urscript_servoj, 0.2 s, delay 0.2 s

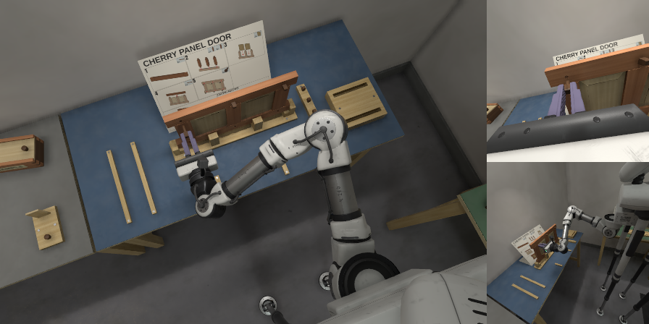R joints 15 108 -113 123 16 -99 -59, 762 258 266, 99 0 -12, 0 -100 -1, 11. Torso joints 688. Base. Camera 371 227 1228, 26 -10 -96, -35 -94 0
servoj([0.2597, 1.8780, -1.9716, 2.1534, 0.2841, -1.7271, -1.0343])
rq_move(230)
set_torso([0.688])
set_base([0.000, 0.000, 0.0000])

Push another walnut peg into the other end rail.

servoj([0.2600, 1.8907, -1.9813, 2.1358, 0.2868, -1.6987, -1.0294])
rq_move(255)
set_base([0.000, 0.000, 0.0002])
